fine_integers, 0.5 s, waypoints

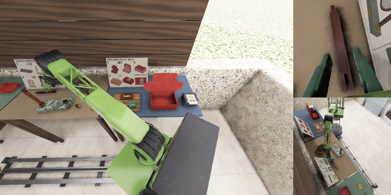R 1230 111 35, 51 43 -74, 64 -77 -1, 40. Base. Camera -17 131 758, 36 -54 -76, -83 -56 0
123041,11103,3538,-25580,-9257,-9797,3959,0,0,0

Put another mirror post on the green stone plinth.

123805,12230,910,-25688,-9218,-9873,3959,15,9,0
